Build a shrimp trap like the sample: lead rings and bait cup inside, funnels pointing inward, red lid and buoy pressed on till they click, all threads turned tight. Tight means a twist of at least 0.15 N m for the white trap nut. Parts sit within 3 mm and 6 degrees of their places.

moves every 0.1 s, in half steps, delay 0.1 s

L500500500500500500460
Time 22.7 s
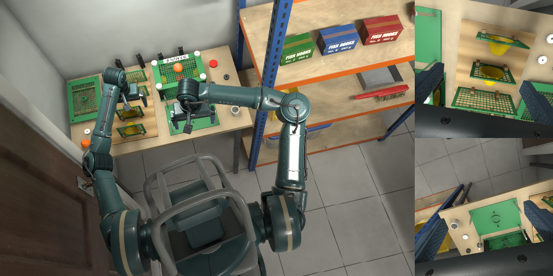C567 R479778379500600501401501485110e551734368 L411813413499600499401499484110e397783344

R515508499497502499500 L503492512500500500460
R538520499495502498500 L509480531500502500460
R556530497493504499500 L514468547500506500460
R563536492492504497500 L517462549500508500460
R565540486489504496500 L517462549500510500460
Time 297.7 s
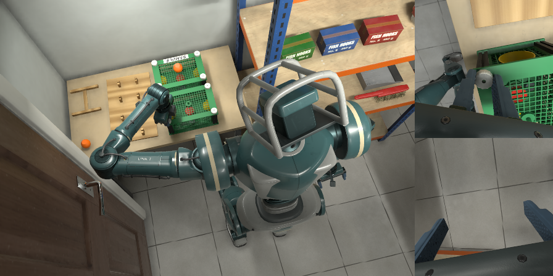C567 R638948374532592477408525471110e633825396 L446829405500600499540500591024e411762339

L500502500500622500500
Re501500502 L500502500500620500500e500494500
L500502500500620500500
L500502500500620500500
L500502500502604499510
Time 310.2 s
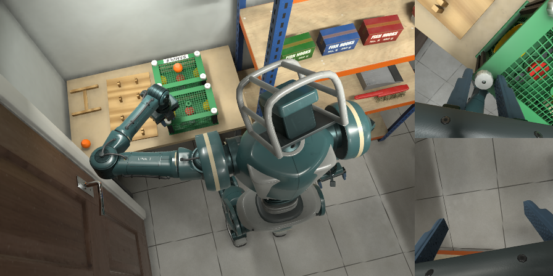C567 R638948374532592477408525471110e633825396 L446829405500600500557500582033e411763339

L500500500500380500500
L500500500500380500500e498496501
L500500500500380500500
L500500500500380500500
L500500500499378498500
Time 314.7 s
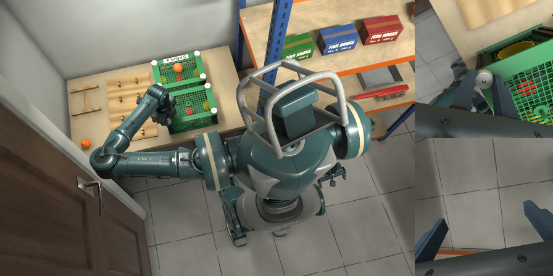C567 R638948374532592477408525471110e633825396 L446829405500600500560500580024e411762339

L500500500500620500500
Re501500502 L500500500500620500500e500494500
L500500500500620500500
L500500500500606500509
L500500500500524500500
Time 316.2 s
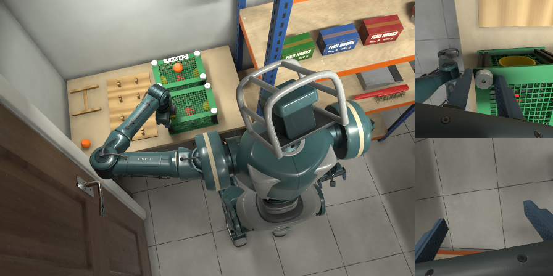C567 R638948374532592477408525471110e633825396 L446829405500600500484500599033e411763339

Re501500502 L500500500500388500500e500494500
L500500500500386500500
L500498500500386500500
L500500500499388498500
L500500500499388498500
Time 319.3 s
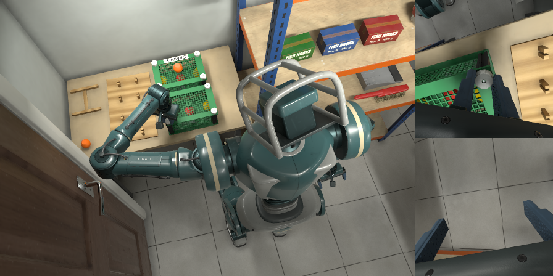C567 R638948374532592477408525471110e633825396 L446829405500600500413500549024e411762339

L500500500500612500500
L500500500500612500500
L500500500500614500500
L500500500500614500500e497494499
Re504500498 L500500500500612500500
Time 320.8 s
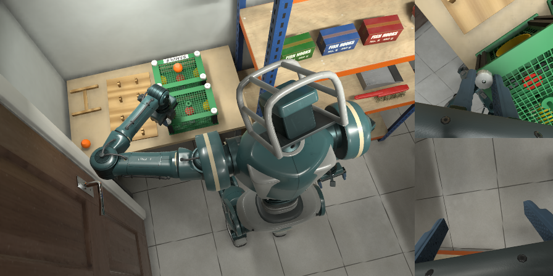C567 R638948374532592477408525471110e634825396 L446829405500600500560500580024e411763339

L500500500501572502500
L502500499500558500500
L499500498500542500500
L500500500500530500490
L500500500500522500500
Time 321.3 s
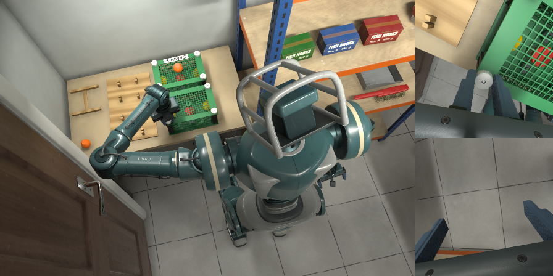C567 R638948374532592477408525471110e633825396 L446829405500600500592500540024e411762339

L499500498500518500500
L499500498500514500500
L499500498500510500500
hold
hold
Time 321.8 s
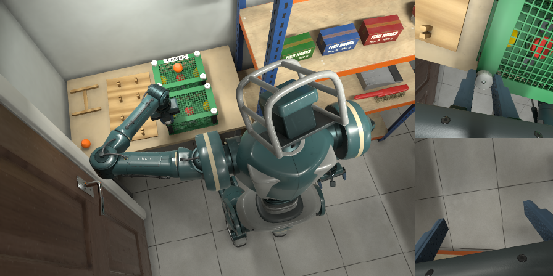C567 R638948374532592477408525471110e633825396 L446829405500600500596500529024e411762339

L500500500498504501511
hold
L500500500500502500500
hold
L500498500
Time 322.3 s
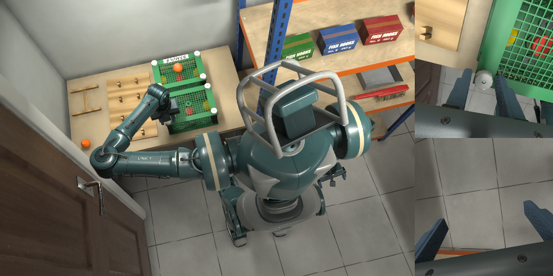C567 R638948374532592477408525471110e633825396 L446829405500600499596500527035e411762339

L500480500
L497460499500498500500
L483452497500488500500
L463458493498474501520
L435480490495454504500
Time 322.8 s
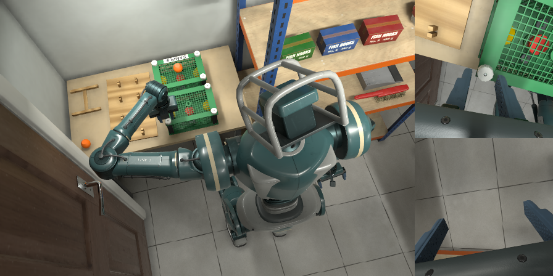C567 R638948374532592477408525471110e633825396 L443821404500600499594501533036e411761336

L413506487494438505500
L401520484495430507500
L396520484495428509500
L396520484496428511500
L396520484496430511500
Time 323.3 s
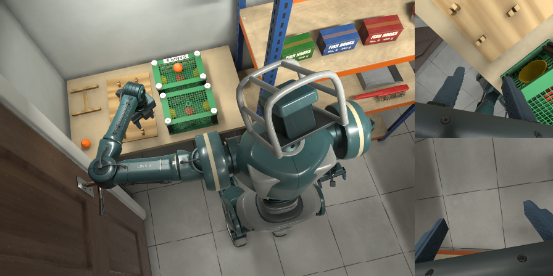C567 R638948374532592477408525471110e633825396 L418823401495600493559508581055e412762330

L398520483499430512500
L399520485499428512500
L396520484500428513500
L397520486498430514500
L397518486501430515500
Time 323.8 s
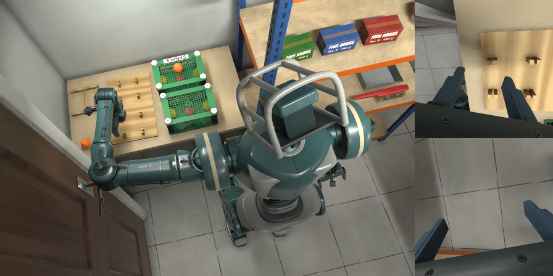C567 R638948374532592477408525471110e633825396 L390829396491599487494512599055e411763331

Re501500502 L399520485502430517500e498498532
L397520486502430517500
L398516488503432519500
L409518487502438517500
L421520490503446516500
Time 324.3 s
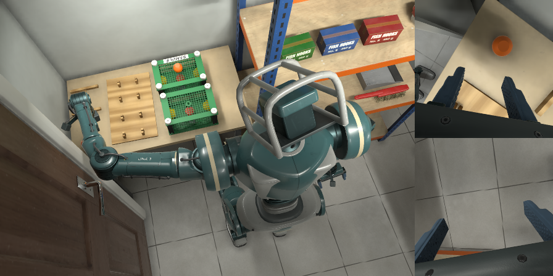C567 R638948374532592477408525471110e633825396 L363834391487597480434506575055e411764343

L451528495503466510500
L479534499501486506500
L495524503
hold
hold
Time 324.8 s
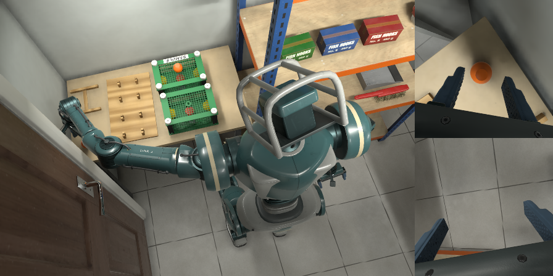C567 R638948374532592477408525471110e633825396 L354840390484596478419500559055e412767350

hold
L501518497
L503536496
L503540496
L502536499502500499500
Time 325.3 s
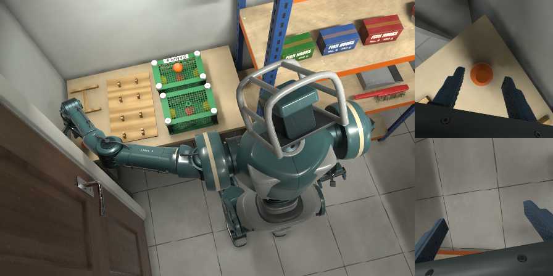C567 R638948374532592477408525471110e633825396 L354845390484596479419500559055e412769350

L500534500
L501532502500500500474
L500518500
L500506500
hold
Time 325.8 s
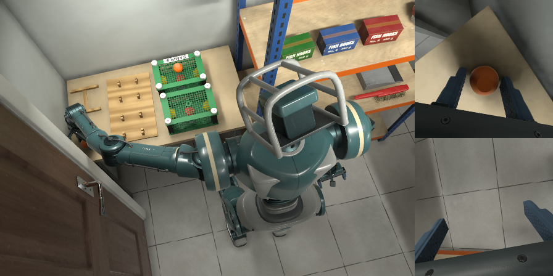C567 R638948374532592477408525471110e633825396 L354852390484596479419500559041e413771353

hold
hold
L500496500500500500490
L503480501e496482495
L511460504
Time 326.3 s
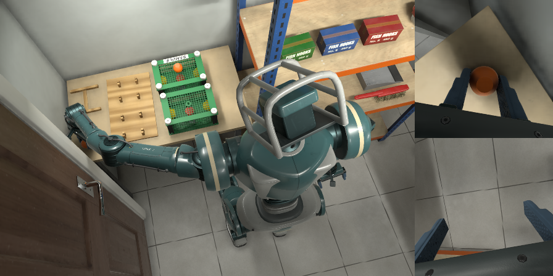C567 R638948374532592477408525471110e633825396 L355851390484596479419500559038e413770352

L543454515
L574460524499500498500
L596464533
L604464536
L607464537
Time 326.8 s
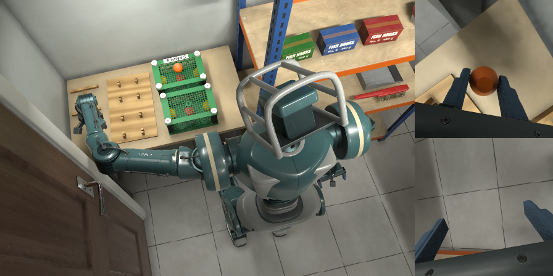C567 R638948374532592477408525471110e634825396 L374840397484597479419500559039e411764342

L607466537
L608466538
L608466538
L608464538e501490529
L608466538e502488537
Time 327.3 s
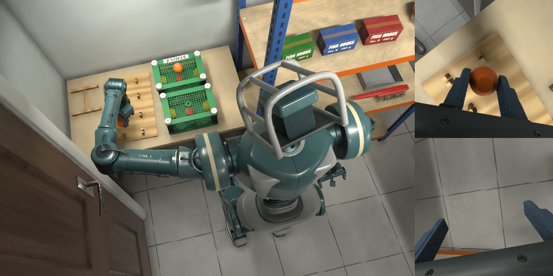C567 R638948374532592477408525471110e633825396 L403830407484597479419500559038e411762345

L608466538e506486544
Re505502502 L607466537e508488552
L607466537e511486555
L607464537
L607464537
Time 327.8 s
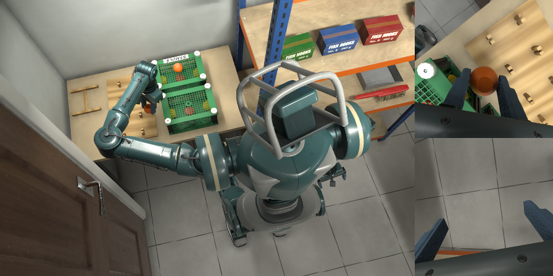C567 R638948374532592478408525471110e634825396 L432821417485597479419500559038e414759359

L607466537
L607466537
L604466536
L594472532e542480573
L578482528
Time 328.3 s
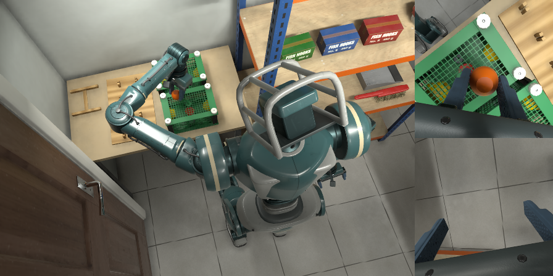C567 R638948374532592477408525471110e634825396 L460812427485597479419500559038e423755378

L546504517500500500500
L519522506
L503520501
hold
hold
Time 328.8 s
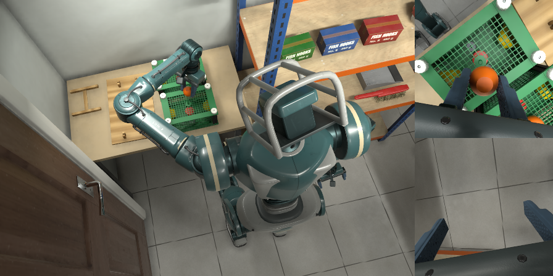C567 R638948374532592477408525471110e634825396 L466814429485597479419500559038e426755383

hold
L497510490
L496522482
L494530478
L495528480
L496524487
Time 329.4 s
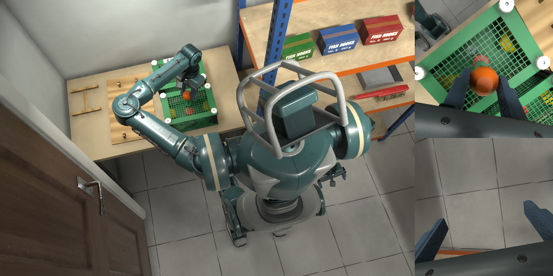C567 R638948374532592477408525471110e634825396 L466819425485597479419500559038e424758381

L497520495
L500516500
L501512502
L500508500502500499500
hold
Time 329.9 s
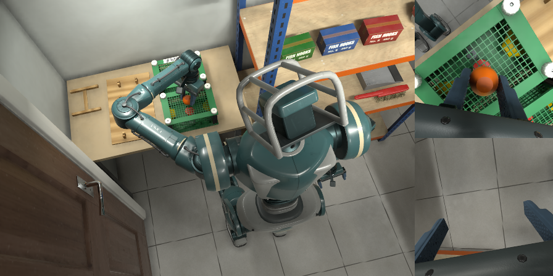C567 R638948374532592477408525471110e634825396 L465823424485597479419500559038e424760380

L500500500
hold
L500500500
L500510500
L500520500
L500524500
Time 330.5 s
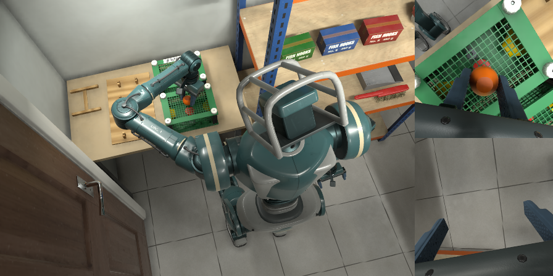C567 R638948374532592477408525471110e634825396 L465825424485597480419500559038e424761380

L500522500
L500526500
L500532500
L499534498
hold
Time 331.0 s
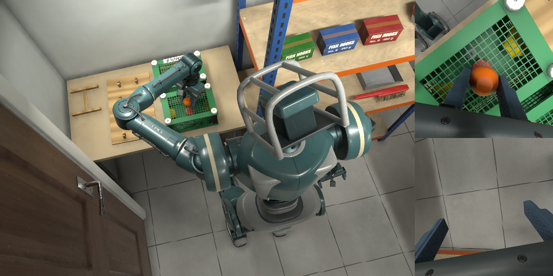C567 R638948374532592478408525471110e633825396 L465827424484597480419499559039e424761381

hold
hold
L499518498
L499510498
L499500498e499494498
L499494498e499492498
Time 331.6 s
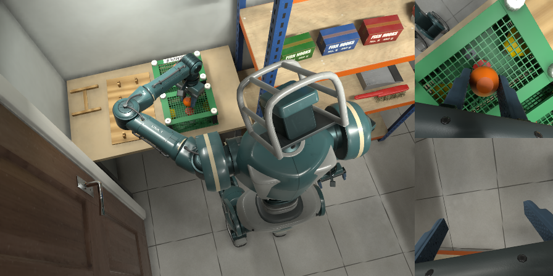C567 R638948374532592478408525471110e634825396 L465827424484597480419499559038e424761381

L499492498e499494498
Le499492498
hold
hold
hold
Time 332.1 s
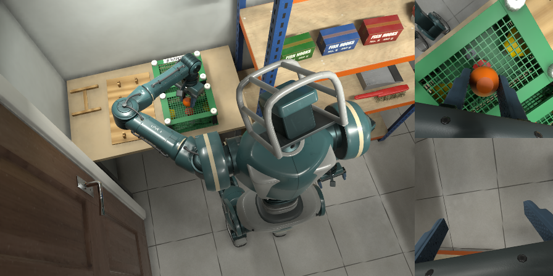C567 R638948374532592477408525471110e634825396 L465827424485597480419500559038e424760380

L501498502
L501502502500500500512
hold
L500502500
hold
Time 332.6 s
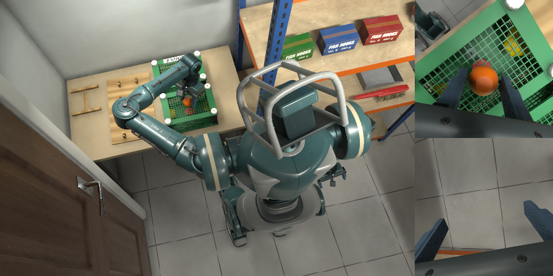C567 R638948374532592477408525471110e634825396 L465827424485597480419500559050e424760380

L500498500
L500480500
L500460500
L501444497
L501436497
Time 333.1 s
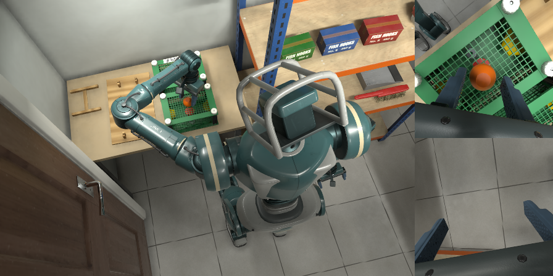C567 R638948374532592477408525471110e634825396 L465819424485597480419500559050e423757380

L500432500
L500434500
L500442500
L500454500
L500474500
